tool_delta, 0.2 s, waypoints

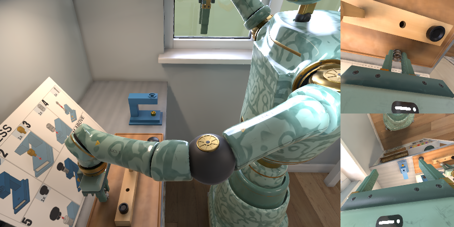R 110 182 722, 0 100 0, -7 0 -100, 110. L -193 559 337, 1 100 -1, 1 -1 -100, 22. Base. Camera 589, 0 61 79, 100 -1 0

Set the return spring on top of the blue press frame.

R500500499 L500490480501500500478 B500500500
